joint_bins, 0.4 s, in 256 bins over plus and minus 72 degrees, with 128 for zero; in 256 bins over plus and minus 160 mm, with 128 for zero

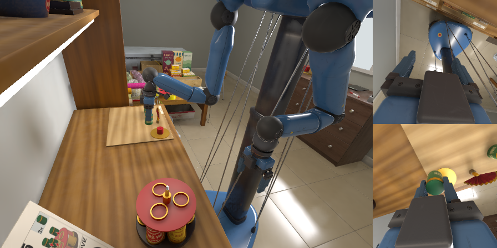R joints 20 -5 120 0 -111 2, 382 -327 142, 5 -3 -100, -38 -93 1, 42. L joints 0 -46 143 0 -97 0, 165 216 131, 0 0 -100, 0 -100 0, 94. Torso joints 807. Base. Camera 629 516 645, -42 -74 -53, -89 45 8

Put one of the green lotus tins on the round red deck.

99 133 127 128 125 148 84 128 128 128 128 128 128 255 128 128 128 128
